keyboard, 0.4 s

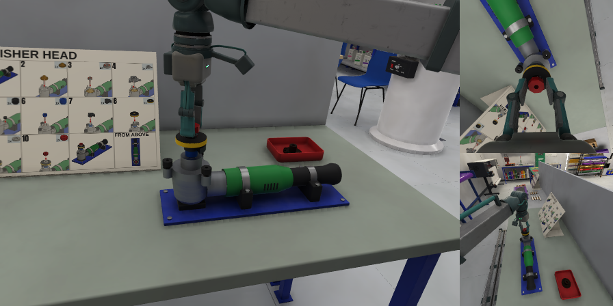R -57 217 561, 0 100 0, -19 0 -98, 36. Base. Camera 403, 3 44 90, 100 -7 0

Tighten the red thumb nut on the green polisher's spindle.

> q50
